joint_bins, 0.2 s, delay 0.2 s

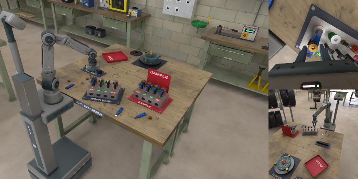R joints -19 2 -52 122 2 57 -90, 363 -194 1136, -1 -1 -100, 82 -57 0, 39. Torso joints 589. Base. Camera -781 -1297 2050, 72 42 -55, 54 -84 6

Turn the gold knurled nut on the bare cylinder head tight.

132 126 133 130 126 126 66 91 128 128 128 128
